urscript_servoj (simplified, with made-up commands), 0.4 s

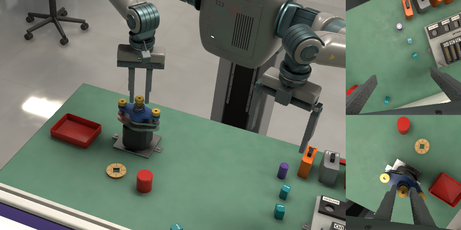R joints 119 20 -110 98 -64 77 36, 579 -51 177, 0 0 -100, 57 -82 0, 32. L joints 119 54 -98 96 108 -103 43, 582 371 265, 0 0 -100, 0 100 0, 128. Torso joints 615. Camera 1545 633 1051, -68 -40 -62, -56 83 8
right: servoj([2.0695, 0.3455, -1.9272, 1.7186, -1.1248, 1.3508, 0.6341])
right: rq_move(191)
left: servoj([2.0719, 0.9457, -1.7156, 1.6728, 1.8864, -1.7944, 0.7424])
left: rq_move(0)
set_torso([0.615])

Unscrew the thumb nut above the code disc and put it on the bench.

right: servoj([2.1927, 0.2929, -2.1016, 1.7236, -1.0009, 1.2157, 1.6555])
right: rq_move(190)
left: servoj([2.0737, 0.9450, -1.7149, 1.6712, 1.8875, -1.7963, 0.7422])
set_torso([0.614])
